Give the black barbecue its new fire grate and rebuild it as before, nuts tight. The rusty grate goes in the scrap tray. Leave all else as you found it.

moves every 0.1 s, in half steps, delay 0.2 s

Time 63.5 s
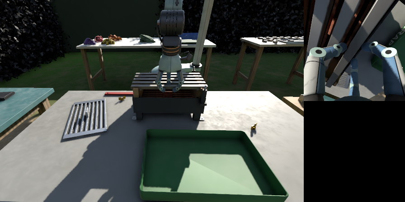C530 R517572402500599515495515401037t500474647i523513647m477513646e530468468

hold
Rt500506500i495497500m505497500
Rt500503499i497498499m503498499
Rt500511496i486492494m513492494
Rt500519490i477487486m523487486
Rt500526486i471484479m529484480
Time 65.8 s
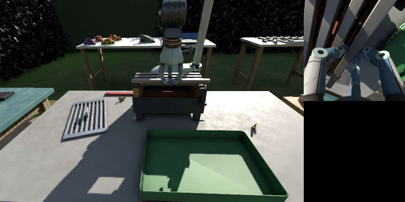C530 R519565402500599515495515401012t500479645i505509641m494509641e531466472

R586456544
R600456551
R607462556502500500500
R609470556
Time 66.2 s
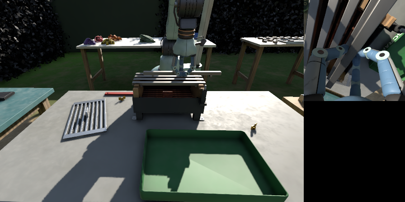C530 R531559408500599515495515401012t500479645i505509641m494509641e534462481

R609480556504500498500
R613486557
R613494557
R615498559
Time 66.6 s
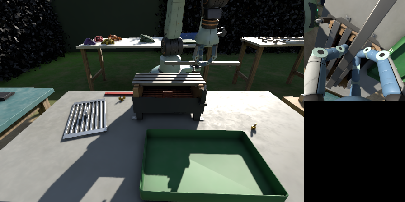C530 R558552422499599516495516401012t500479645i505509641m494509641e535459491

R611502557
R609508556504500498500
R609516554
R604526552
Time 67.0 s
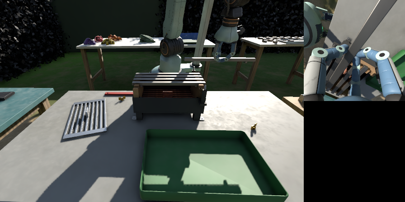C530 R580552433499599516495516401012t500479645i505509641m494509641e536459491

R596536549
R580550542502502498500
R565566532
R544578520
